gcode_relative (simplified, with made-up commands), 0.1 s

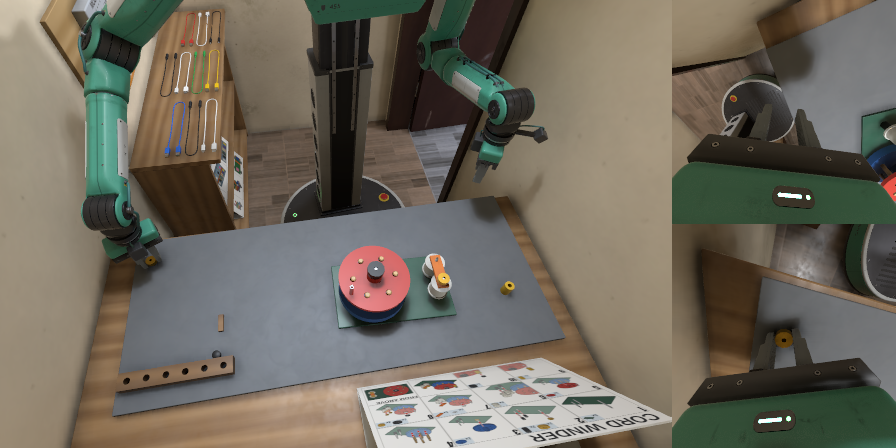R 331 -611 25, 0 1 -100, -34 94 1, 24. L 338 259 132, 0 0 -100, 82 -58 0, 35. Base. Camera 872 -260 851, -54 14 -83, 24 97 0

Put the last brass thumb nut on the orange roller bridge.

T1 G91 G1 X-0.5 Y0.3 Z-0.1 A0.0 B0.0 C0.0 S11.7
